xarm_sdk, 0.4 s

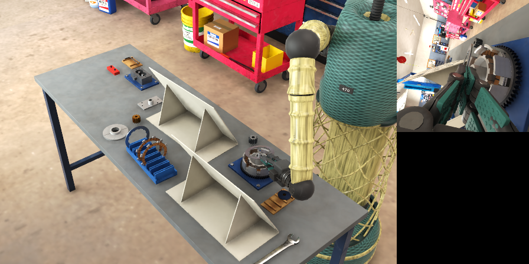R 613 -103 108, -47 -86 -22, 11 19 -98, 1. Camera 1828 531 1301, -61 -49 -62, -62 78 -1
arm.set_servo_cartesian([613.3, -103.4, 107.6, -102.6, 0.1, 151.3])
arm.set_gripper_position(10)

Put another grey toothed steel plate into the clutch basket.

arm.set_servo_cartesian([613.6, -103.2, 97.4, -102.7, 0.1, 151.4])
arm.set_gripper_position(0)
